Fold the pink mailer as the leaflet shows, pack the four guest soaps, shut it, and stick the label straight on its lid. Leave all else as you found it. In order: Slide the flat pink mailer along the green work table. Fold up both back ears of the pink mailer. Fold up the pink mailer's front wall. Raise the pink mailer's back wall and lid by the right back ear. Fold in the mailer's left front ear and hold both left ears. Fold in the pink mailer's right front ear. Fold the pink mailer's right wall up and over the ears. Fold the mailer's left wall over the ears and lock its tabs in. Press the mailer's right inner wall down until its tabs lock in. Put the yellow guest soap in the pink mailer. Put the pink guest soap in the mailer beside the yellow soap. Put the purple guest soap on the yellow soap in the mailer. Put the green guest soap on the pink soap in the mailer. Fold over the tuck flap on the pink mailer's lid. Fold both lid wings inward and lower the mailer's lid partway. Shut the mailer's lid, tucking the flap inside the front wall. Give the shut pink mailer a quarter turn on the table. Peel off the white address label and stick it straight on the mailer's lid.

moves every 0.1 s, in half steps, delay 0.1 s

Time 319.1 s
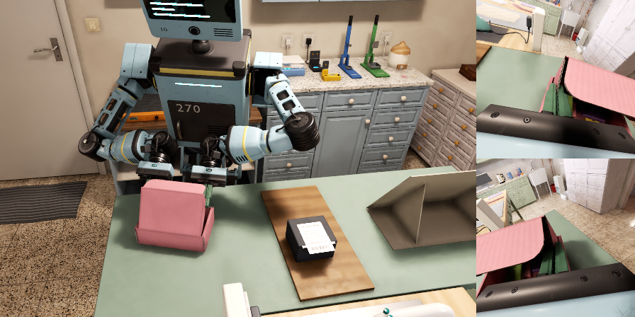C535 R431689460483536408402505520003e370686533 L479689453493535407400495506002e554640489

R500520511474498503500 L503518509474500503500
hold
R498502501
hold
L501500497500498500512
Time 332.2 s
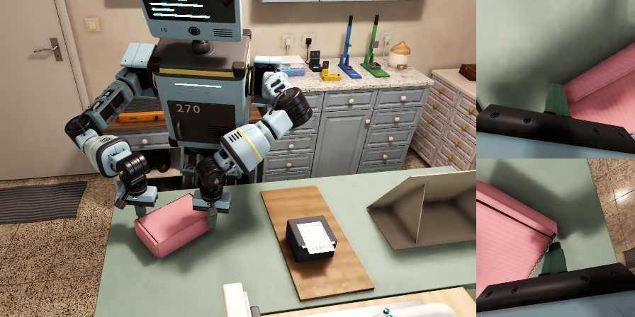C535 R426709458500600500401500511000e372658513 L485709454500600500401500512000e544619488

R515500441 L487500558e499480504
R522500443 L480500556e490484502
R528502449 L473502555e483490500
R531496452 L468498546e477490500
R522498473 L478498527
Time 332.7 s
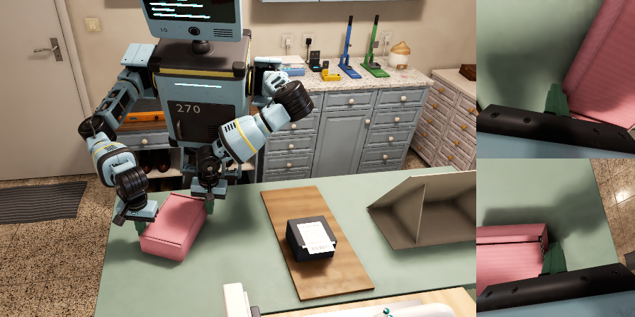C535 R429710444500600500401500511000e388655507 L481710469500600500401500512000e543614489

hold
R500502500
hold
hold
hold
R491458499 L508460499
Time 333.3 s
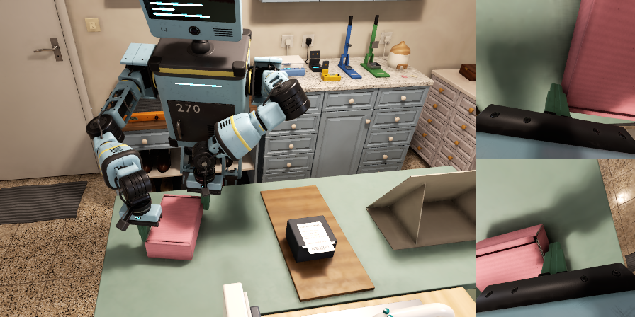C535 R433709439500600500401500511000e393653505 L478709474500600500401500512000e541613489

R479420501499502498506 L514420497500504500500
R459420504495504487500 L504418488497518503500e525458516
R437452508491504476506e403496527 L487446481496534506500e509480507
R415476508486506469500e385512546 L473464474496548506500e503498501
R407486507484508463505e386524561 L469472469495558508500e499508498
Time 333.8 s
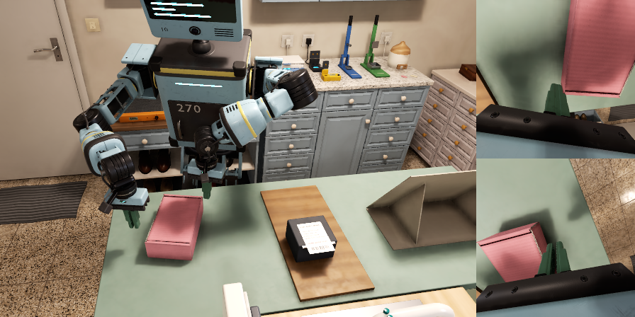C535 R427695440507600497401507513006e380649508 L479695472498600499402498521000e546606492

R405492509485508459500e396530570 L471480468493560509500e498514494
R405490509483508459503 L471480468493560509500e498516494
R403488508484508461500 L469480469493562509500e493516494
R403490508484508461504 L469480469493562509500
R405486507484508461500 L469478469493560509500
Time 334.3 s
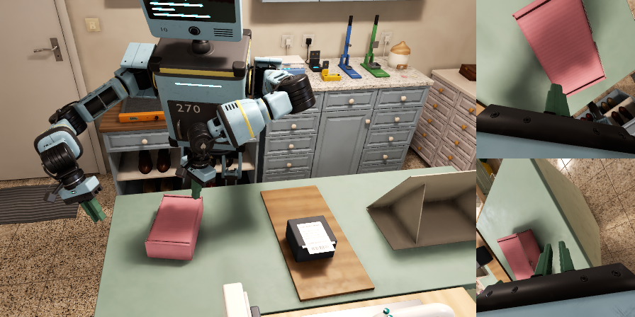C535 R398691442543588479413547516014e352656527 L470687463488599497433494574000e545610491

R403488508486508461504 L470480471493560509500
R400486507484508461500 L470480471493560509500e485516495
R400486507484510461504 L469480469493560509500
R399486509484510461500 L469478469491562512500
R407486508484508463500 L473482474493556509500
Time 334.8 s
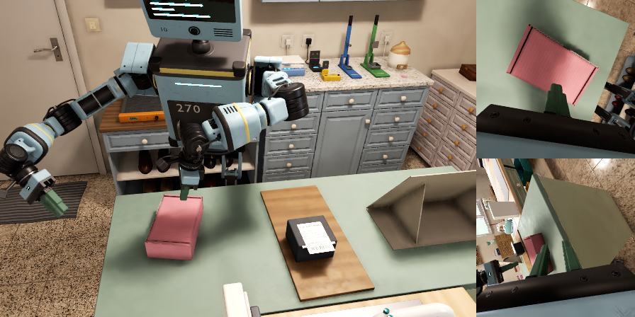C535 R370687444569561462438577512026e342661541 L461681454478598500484497599000e541615489

R444490505490504478500 L483488483496534506500
R484498502
R502500499500500500500 L502500499498502501500
R504500499500500500500
hold
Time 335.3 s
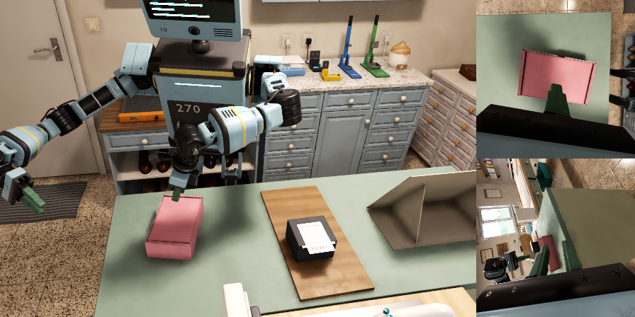C535 R357685446577545455453588507026e342663543 L458679450474597503512500599000e538619488

hold
R500500500 B500501501
B499504508
B499510522
B498518538
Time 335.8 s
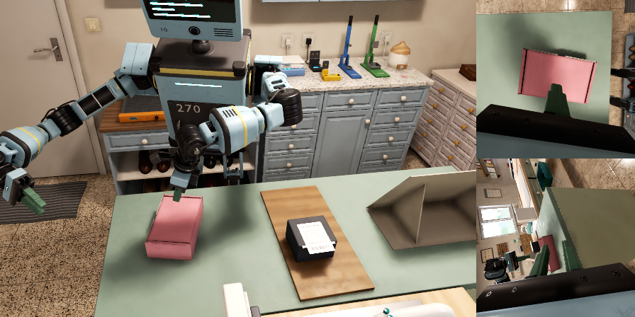C535 R358685445577545455453588507026e343663541 L458679450474597503512500599000e540619488

B498525550
B497529559
B496531564
B496531564
B497529561
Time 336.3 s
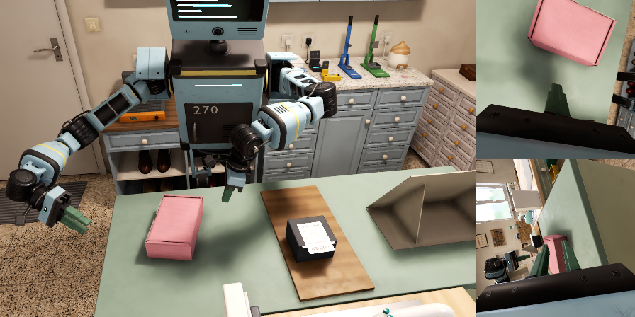C535 R403685426585545472452588497026e368663518 L500679451474597498491500600000e571619504

B497525553
B498520543
B499514528
B499507513
B500504509
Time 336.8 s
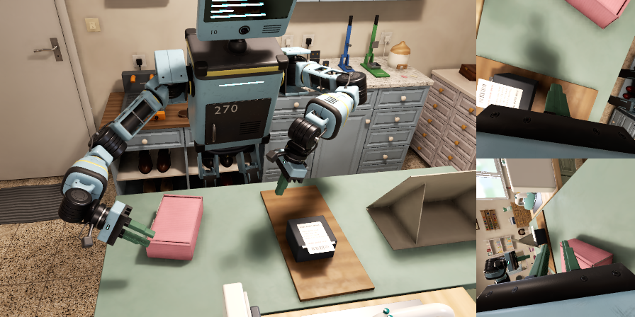C535 R447684417588545488453588489026e395663500 L538679459475596493473500596000e598619524

B503508519
B506515536
B508523551
B508528561
B509530566
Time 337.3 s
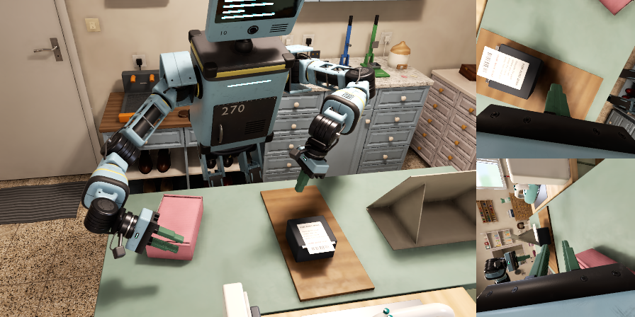C535 R471685412589545497455588484026e412663490 L557679464476597490463500593000e611619535

B509531567
B508529563
B507525555
B506519543
B504512529
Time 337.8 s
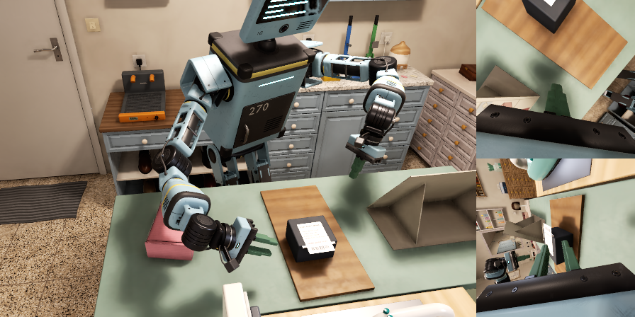C535 R528685411587545517460588474026e456663473 L600679481478596485443500582000e637619565

B501505513
hold
hold
hold
hold
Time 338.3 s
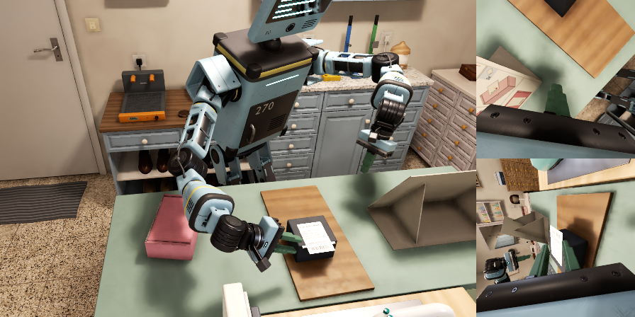C535 R544685414586545523462588471026e465663471 L611679488480597484438500578000e642619572

hold
hold
hold
R510514503505500479500
R519528506511500460500
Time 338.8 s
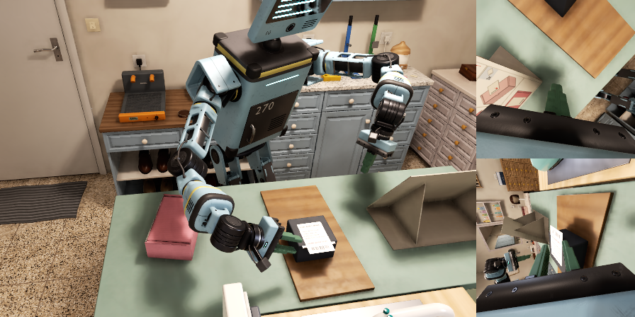C535 R544685414586545523462588471026e465663471 L612679488480597484438500578000e642619572

R522536507514500452500
R521530505513500453500
R531524508510500464500
R543516512507500478497
R553508517503500490497
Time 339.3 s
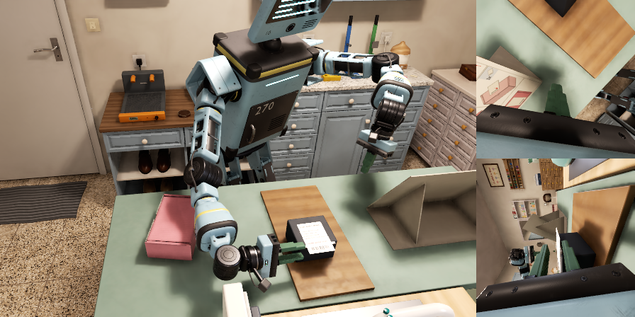C535 R551693415596506526499598482026e478673474 L612679488480597484438500578000e642619572

R555506516501500497493
R535502508
R511500502500500500493
hold
R498500501500500500496
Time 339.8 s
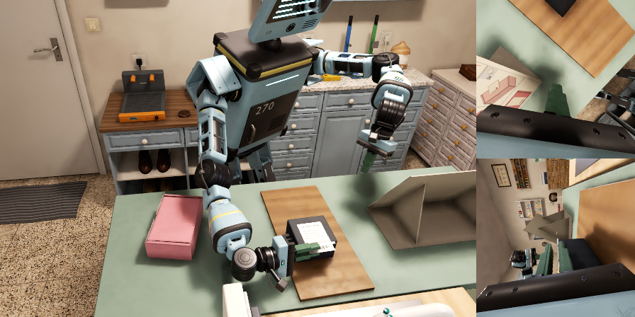C535 R561694418596501526503599483012e485675475 L612679488480597484438500578000e642619572

hold
R500500500500500500497
hold
hold
hold
R501494502491500499500
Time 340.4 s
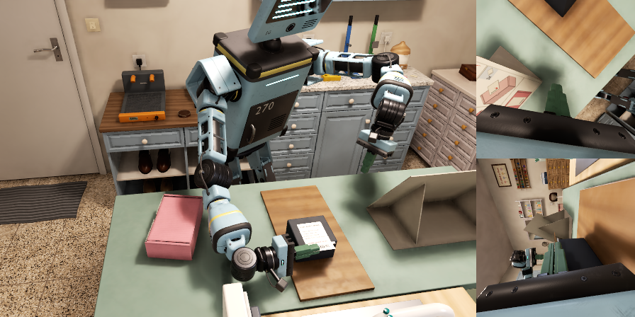C535 R561694418596501527503599483000e484675475 L612679488480597484438500578000e642619572

R499484504484500497500
R499474509482500496500
R498468511480500497500
R498462513480500497500
R496460512482500496500e465500502
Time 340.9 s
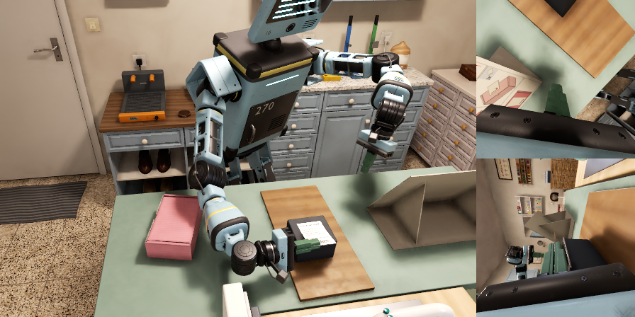C535 R561689420596503526505595470000e478677476 L612679488480597484438500578000e642619572

R496460512486500497500e467498502
R497458514490500497500e470498500
R498448513
R498434511
R498454507
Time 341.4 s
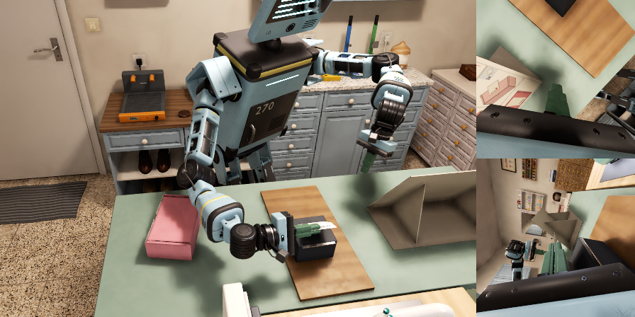C535 R560676423597504526507591459000e469677477 L612679488480597484438500578000e642619572

hold
hold
hold
hold
hold
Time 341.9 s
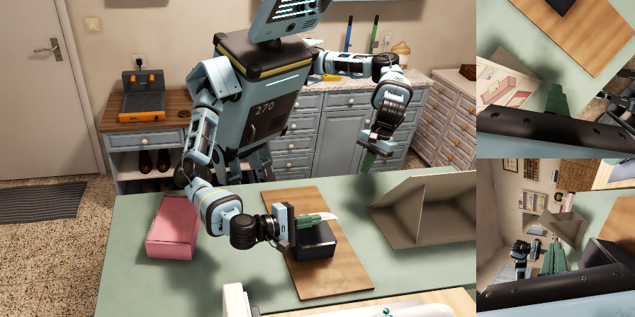C535 R560670424597504526508591459000e468676477 L612679488480597484438500578000e642619572

R529482532 L527472486500486500500
R559466563 L551444471500472500500
R571466578500504500500e491512510 L560434465500468500500
R571472576500508500500e492510507 L555442469502472499500
R572478574500510500500e496510506 L533464479500482500500
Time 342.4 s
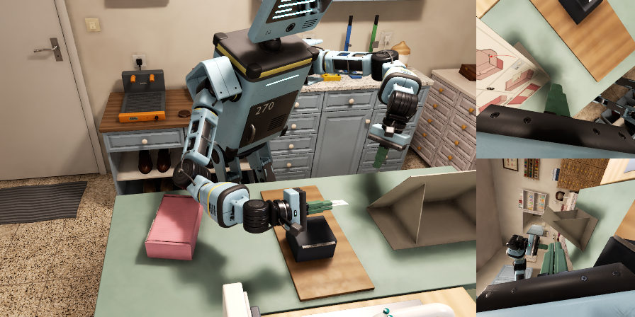C535 R570665436597504525507591459000e466678478 L621669484483597481426500567000e640615571

R574484573500516500500 L510490492500494500500
R573490571500522500500 L502500499
R566494565500526500500
R541496542500518500500
R512498515
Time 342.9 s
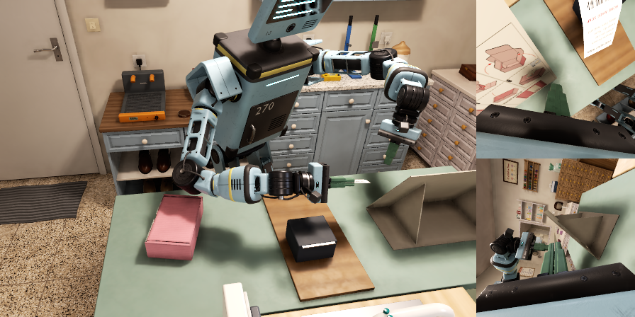C535 R589661454599504510501591458000e466678478 L625664481484597480421500561000e638614569

hold
hold
hold
hold
Re496488495
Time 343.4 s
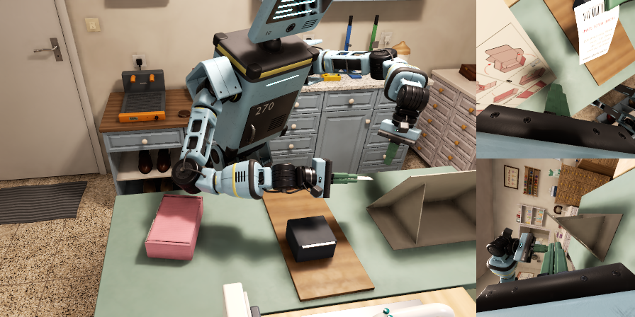C535 R592661457600504505499591458000e466677477 L625664481484597480421500561000e638614569

Re490470484
Re486458480
Re489456481
Re490458484
Re493464486
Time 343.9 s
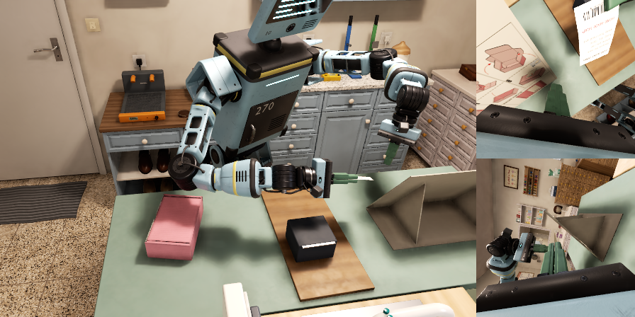C535 R592660457600504505499591458000e463669474 L625664481484597480421500561000e638614569

Re495470487
Re496472489
Re497474492
Re498478494
Re498480494
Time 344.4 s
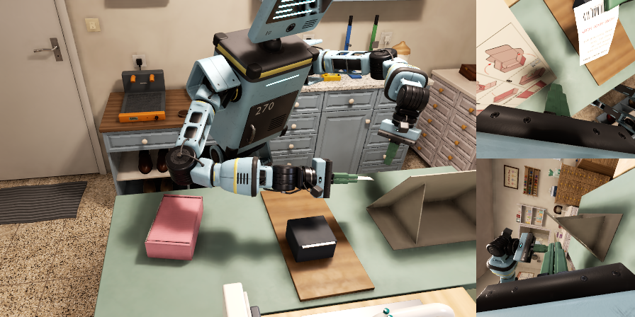C535 R592660457600504505499591458000e462660471 L625664481484597480421500561000e638614569

Re500482494
R500500500e500482494
Re501484496
hold
hold
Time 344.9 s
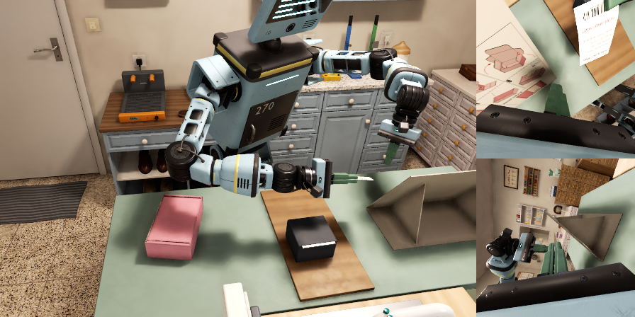C535 R592661457600504505499591458000e462655469 L625664481484597480421500561000e638614569

hold
hold
R525504523500516500500
R551508545500534500500
R560508553502542499500
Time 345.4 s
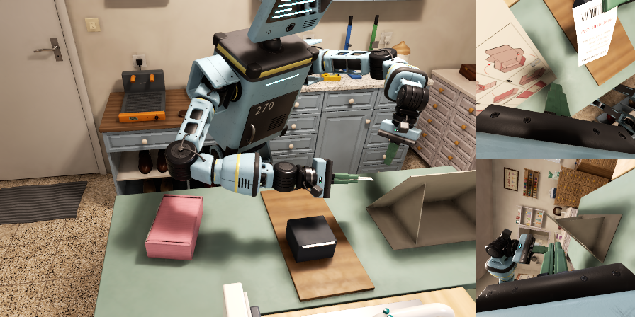C535 R594661459600504500497591458000e463654469 L625664481484597480421500561000e638614569

R553512547502546499500
R547518542500548500500e596530501
R542518538500550500500
R530516529500542500500
R514506516500522500500
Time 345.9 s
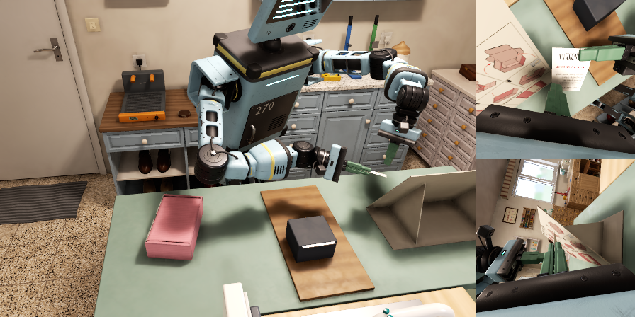C535 R608665472591504458480591465000e487658468 L625664481484597480421500561000e638614569

hold
hold
hold
hold
hold
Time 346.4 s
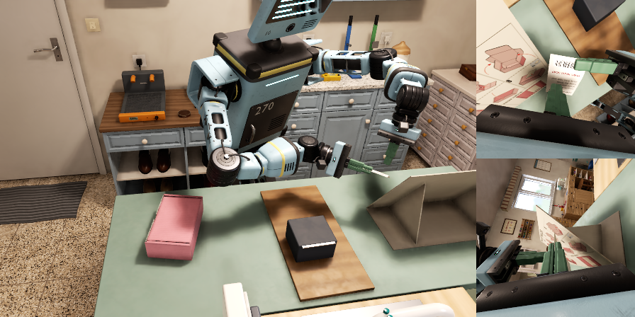C535 R610666474586504450477591467000e493661469 L625664481484597480421500561000e638614569

R502498499
hold
hold
hold
B500500497
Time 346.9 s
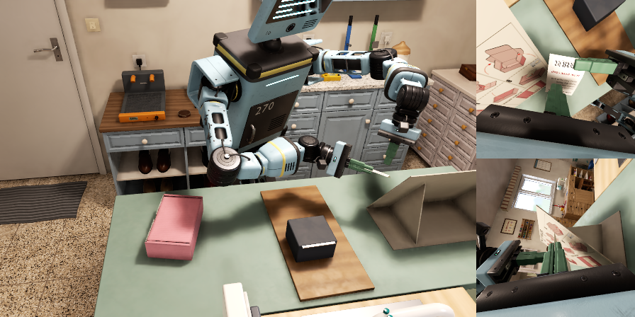C535 R610666474586504450477591467000e493660469 L625664481484597480421500561000e638614569

B500498488
B499496474
B498495459
B498494447
B498493438
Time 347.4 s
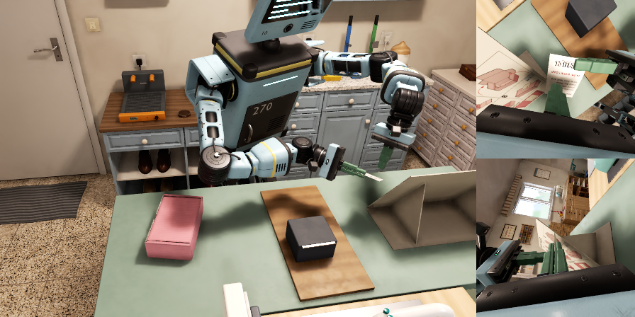C535 R600666467582504443474591469000e483660471 L615664473483597481425500567000e635614560

B497492433
B497491429
B497492429
B497492433
B497493440
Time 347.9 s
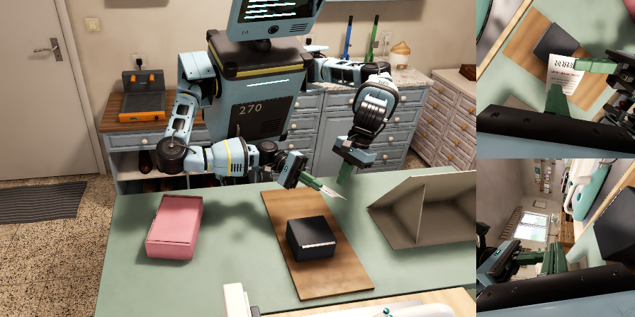C535 R560666451565504424467591476000e448660485 L576664453479597486445500584000e618614532

B498494449
B499496462
B499497476
B500498489
B500499492
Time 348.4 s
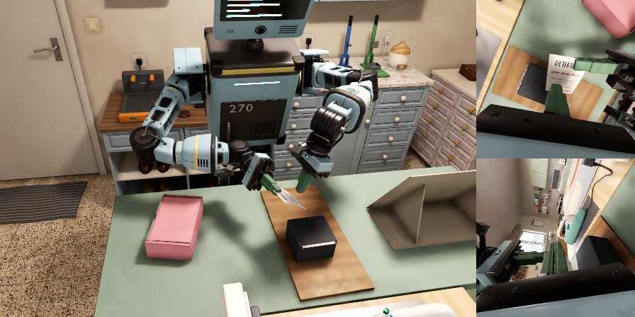C535 R532666446551504414464591482000e427660499 L548664445477597490461500592000e603614516

B500498482
B501496467
B502495453
B502493443
B501492436
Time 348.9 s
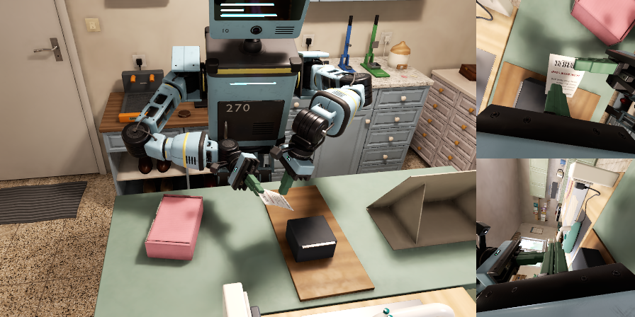C535 R516666444542504409462591486000e417660508 L532664442475597492470500595000e593614507

B501492430
B501492428
B502492430
B502492435
B501493442
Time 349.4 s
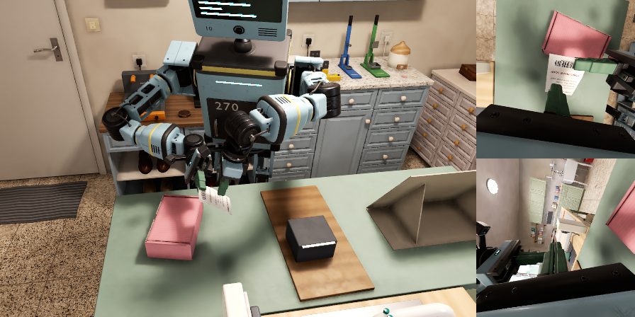C535 R473666448517504402460591496000e394660535 L488664442474597499496500600000e564614488

B501494452
B501496464
B501498479
B500499492
hold
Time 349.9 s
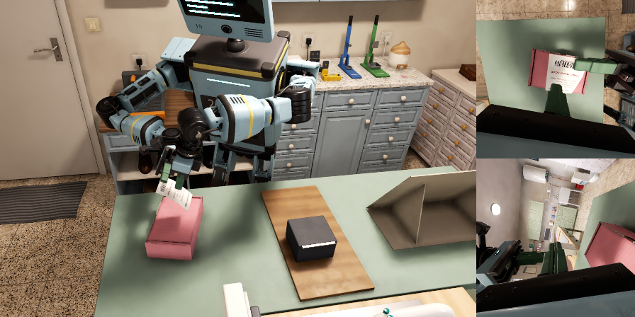C535 R447666456501504400460591503000e384660555 L460664447475597503512500599000e543614481

hold
hold
hold
R501504497
R511520494
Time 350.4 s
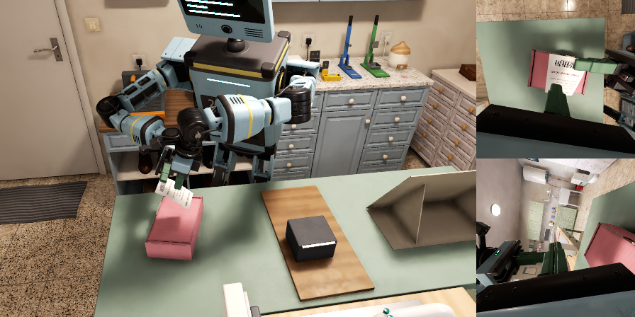C535 R447666456501504400460591503000e384660555 L461664447474597503512500599000e543614481

R520538491501500502500
R525548487
R520546486499500504500
R514540493499500515500
R506530498501500527500
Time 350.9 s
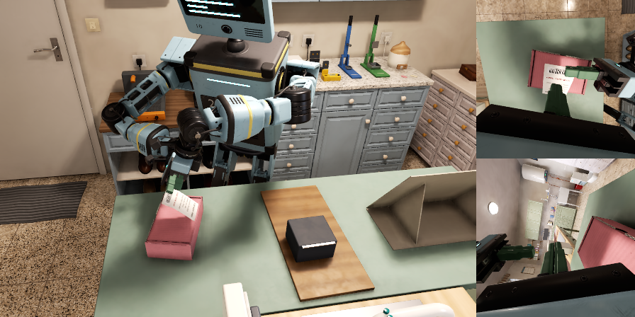C535 R452675453501504400458591503000e389666553 L461664447474597503512500599000e543614481

R498522501503500531500
R494518500503500531500e497482492
R492516501502500529500e495480493
R489514500502500529500
R487514500503500531500
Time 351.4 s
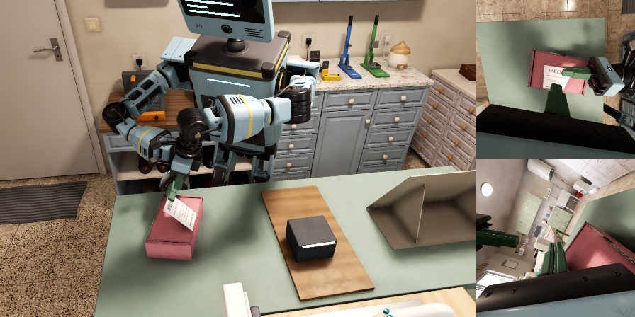C535 R451682453499505400435576504000e389664551 L461664447474597503512500599000e543614481

R487512500502500529500
R492508501502500516500
R498502501
hold
R502500499500500500500
